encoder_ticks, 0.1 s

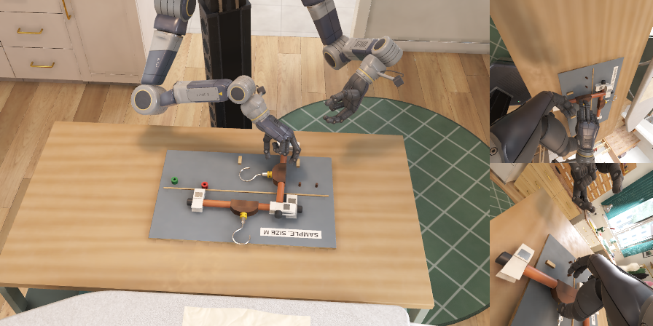R joints 41 41 -84 105 22 -62 -1, 497 -57 68, 34 -11 -93, 60 79 12, 58, tips 15 10 125, 24 83 125, 6 83 125, -10 40 66, -21 39 60. L joints 42 31 -32 97 72 -102 114, 480 97 193, 15 -99 -3, -11 -5 99, 40, tips 15 -19 124, 24 -75 126, 7 -75 125, -10 -40 66, -21 -39 60. Torso joints 589. Base. Camera 1444 -514 1266, -61 22 -76, 34 94 0
2510,2516,1088,3243,2303,1342,2035,58,15,10,125,24,83,125,6,83,125,-10,40,66,-21,39,60,2523,2401,1684,3155,2867,887,3343,40,15,-19,124,24,-75,126,7,-75,125,-10,-40,66,-21,-39,60,589,0,0,2048

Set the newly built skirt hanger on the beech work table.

2511,2514,1087,3236,2302,1349,2031,58,15,10,125,24,83,125,6,83,125,-10,40,66,-21,39,60,2523,2401,1685,3155,2867,887,3343,40,15,-18,124,24,-75,126,7,-75,125,-10,-40,66,-21,-39,60,589,0,0,2048
